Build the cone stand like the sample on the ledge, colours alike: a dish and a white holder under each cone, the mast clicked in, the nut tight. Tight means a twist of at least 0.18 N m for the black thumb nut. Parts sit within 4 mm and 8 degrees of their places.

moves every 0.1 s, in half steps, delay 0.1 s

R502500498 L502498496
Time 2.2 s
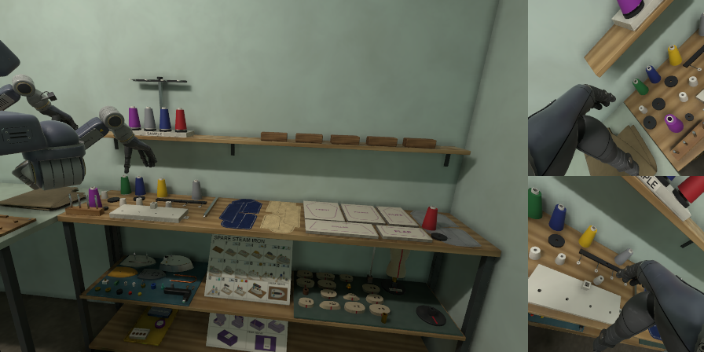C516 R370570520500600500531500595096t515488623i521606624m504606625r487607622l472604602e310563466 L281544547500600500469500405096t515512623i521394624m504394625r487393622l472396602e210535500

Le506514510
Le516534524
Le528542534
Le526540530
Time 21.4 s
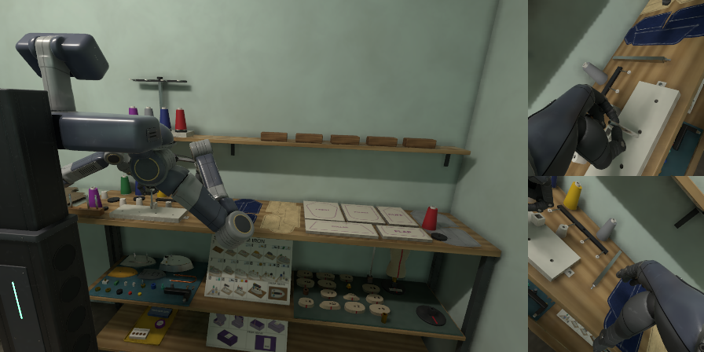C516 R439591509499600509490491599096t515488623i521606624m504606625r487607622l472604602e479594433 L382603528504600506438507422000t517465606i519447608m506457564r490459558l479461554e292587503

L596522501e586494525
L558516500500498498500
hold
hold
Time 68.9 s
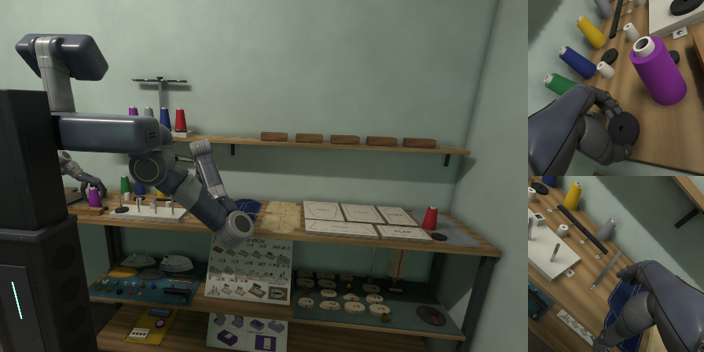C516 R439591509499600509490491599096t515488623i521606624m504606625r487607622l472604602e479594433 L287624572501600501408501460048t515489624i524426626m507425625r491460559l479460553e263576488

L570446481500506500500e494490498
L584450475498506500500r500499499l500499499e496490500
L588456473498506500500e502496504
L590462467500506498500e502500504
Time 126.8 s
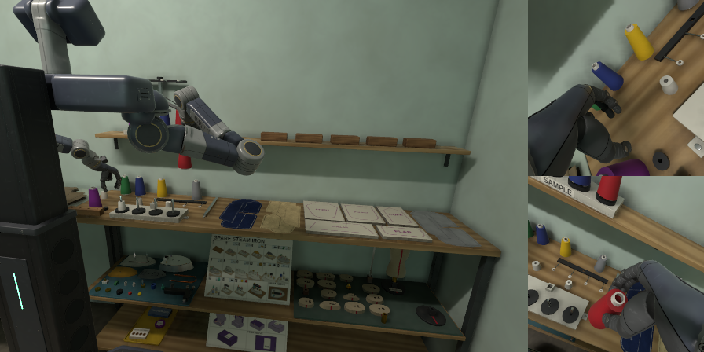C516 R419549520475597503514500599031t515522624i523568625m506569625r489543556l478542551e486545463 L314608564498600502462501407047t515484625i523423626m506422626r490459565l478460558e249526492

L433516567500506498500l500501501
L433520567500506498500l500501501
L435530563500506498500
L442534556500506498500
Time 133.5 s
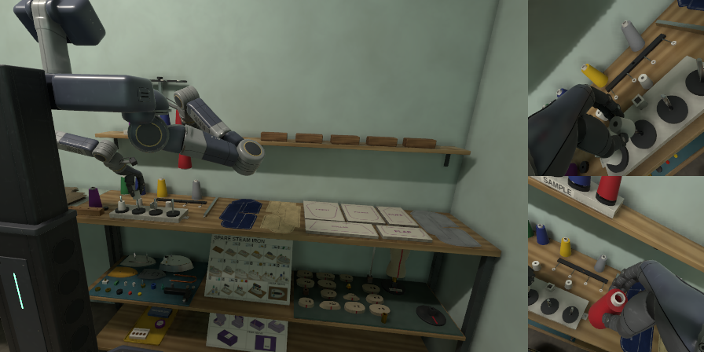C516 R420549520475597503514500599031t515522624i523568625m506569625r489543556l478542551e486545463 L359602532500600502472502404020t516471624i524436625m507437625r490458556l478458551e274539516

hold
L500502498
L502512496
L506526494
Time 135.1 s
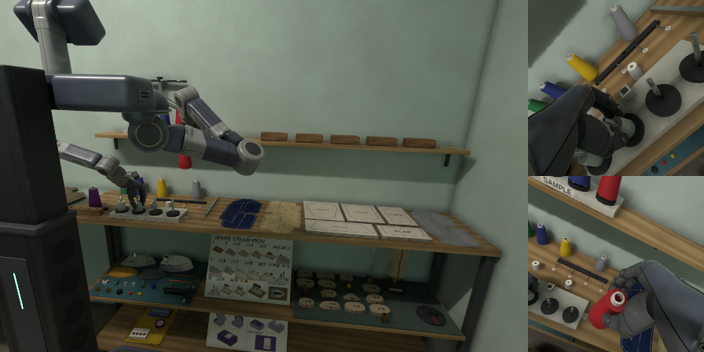C516 R420549520475597503514500599031t515522624i525567625m506569625r489543556l478542551e486545463 L360616532501600502472502404020t516472625i524436625m507437625r490458556l478458551e276547515

L498496498t500502500i500497500m500497500
L498472498t500503500i500496500m500496500
L496450504t500507500i500492500m500491500r500501502l500501501
L482452528500504500500t500511500i500490500m500488500r500503503l500502504e474454498
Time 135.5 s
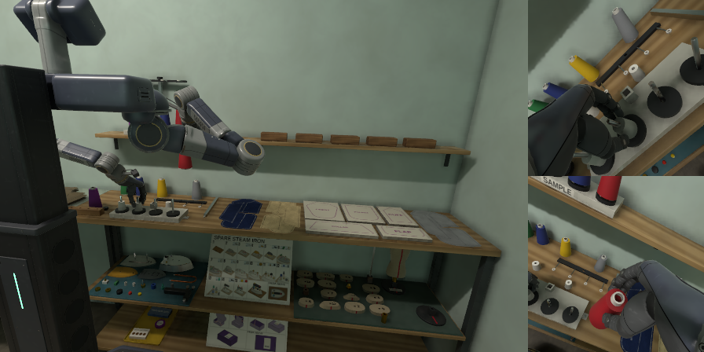C516 R420549520475597503514500599031t515522624i525567625m506569625r489543556l478542551e486545463 L360612532501600502472502404027t516475625i524432626m507434626r490458556l478458551e276546515

L470468554500510500500t500508500r500502506l500501503e462444490
L465490572500512500500m499495500r500501504l501501505e464452486
L465506578500512500500t499501500r500500503
L467518580500510500500r500500502l501501504
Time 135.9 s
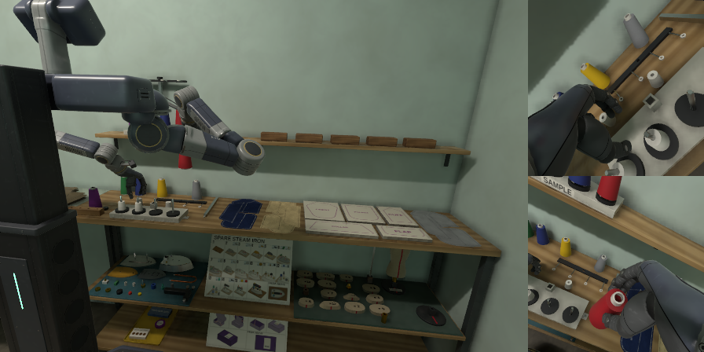C516 R420549520475597503514500599031t515522624i525567625m506569625r489543556l478542551e486545463 L354608545500600502465502406046t516484625i524423626m507423626r490460562l478460556e269536514

L469526580500510498500r500500502
L471534576500512498500r500500502e500488502
L475538566502510500500r500500502l500500501e512494510
L486524538502506500500r500500502
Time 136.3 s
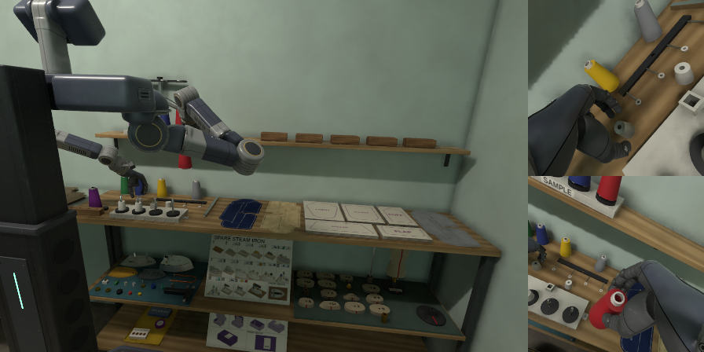C516 R420549520475597503514500599031t515522624i525567625m506569625r489543556l478542551e486545463 L348614562501600501457501410046t515484625i524423626m506423626r490460564l479461559e267532513

L494508510
hold
hold
hold
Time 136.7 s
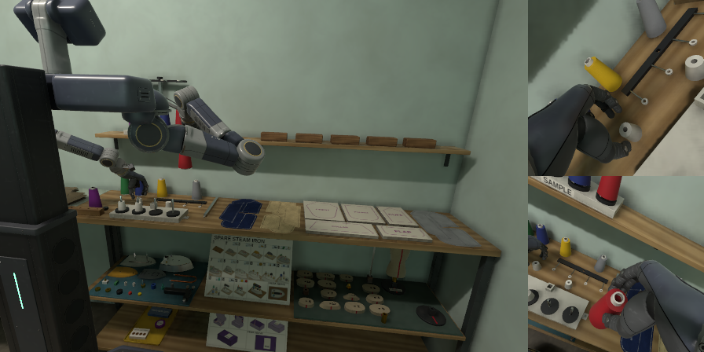C516 R420549520475597503514500599031t515522624i525567625m506569625r489543556l478542551e486545463 L346616565501600501456502410046t515484625i524423626m506423626r490460566l479461559e268532513

hold
L502520498t500494500i499506500m500506500
L502538498
L502536496t500494500i500506500m500506500
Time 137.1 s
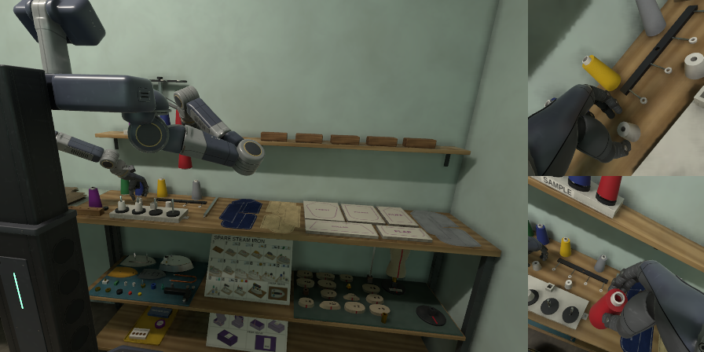C516 R420549520475597503514500599031t515522624i525567625m506569625r489543556l478542551e486545463 L347618565501600502456502410044t515483625i524424626m506424626r490460566l479461559e268534513

L500524498t500495500i500506500m500506500
Lt500495500i500506500m500506500
Lt500495500i500506500m500506500
Lt500494500i500506500m500506500
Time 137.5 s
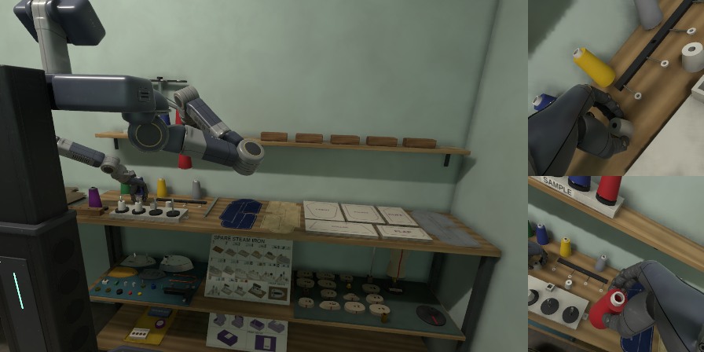C516 R420549520475597503514500599031t515522624i525567625m506569625r489543556l478542551e486545463 L347624565501600502456502410027t515475625i524433626m506433626r490460566l479461559e269539513

Lt500494500i500506500m500506500
Lt500498499i500502499m500502499
Lt501486496i499506498m500506497r500500499l500500499
Lt502474491i498510496m499511494r500500497l500500497
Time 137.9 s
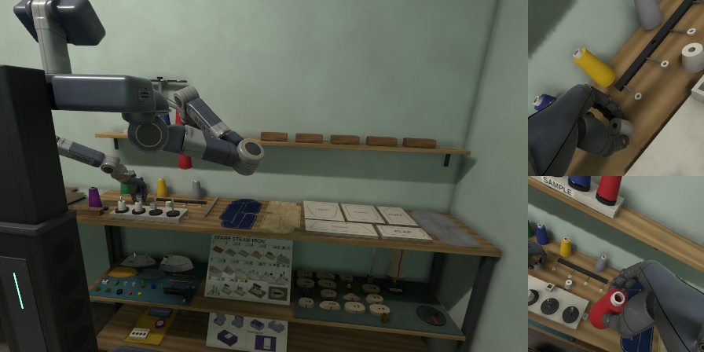C516 R420549520475597503514500599031t515522624i525567625m506569625r489543556l478542551e486545463 L347624565501600502456502410023t515474625i524436626m506436626r490460566l479461559e269539513

L500500498t504467487i498515495m499515493l501500497
Lr500500497
Lt503469488i498515495m500516493r500500497l501499498
Ll501499498
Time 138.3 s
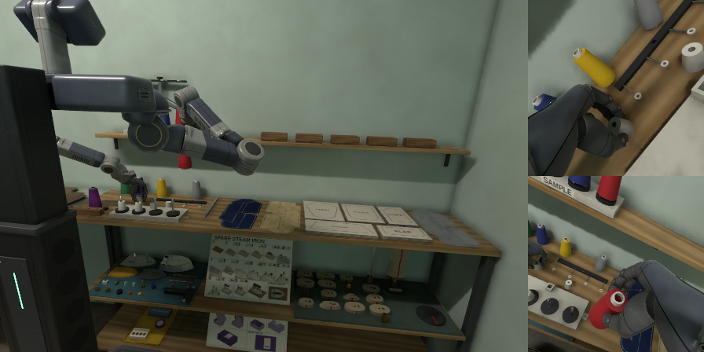C516 R420549520475597503514500599031t515522624i525567625m506569625r489543556l478542551e486545463 L347624565501600502456502410020t515471624i524437625m506436625r490460563l479461557e269539513

Rt504534488i497485495m500484493 Lr500500497l500500498
L500494496r500500497l500500498
L504474492
L512452484500498500500t504469488r500499498l500499498e502468508
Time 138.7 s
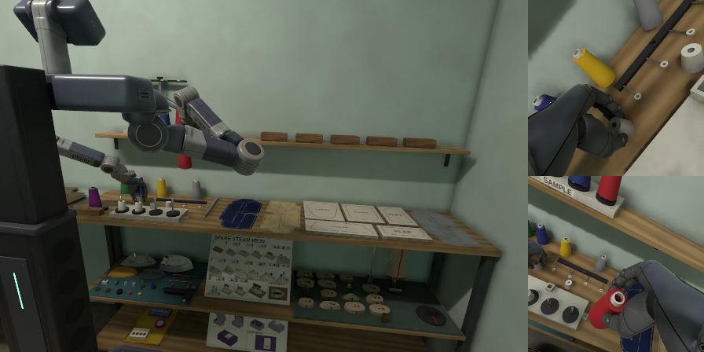C516 R420549520475597503514500599031t516522624i524567625m506569625r489543556l478542551e486545463 L347623565501600502456502410020t515471624i525437625m507436625r490460559l479460554e269539513

L530442468500494500500
L546440452500492500500
L554444442500492500500r499499499l500499499
L557452438500492500500e536496524
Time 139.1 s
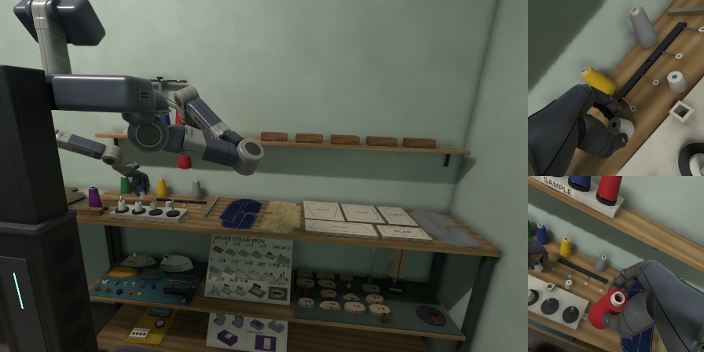C516 R420549520475597503514500599031t516522624i524567625m506569625r489543556l478542551e486545463 L355611557501600502460502408020t515471624i525437625m507436625r490459558l479459552e270534514

L559458436500492500500e548494530
L561460437500492502500r500499499
L563466435498492500500
L563472433498492500500
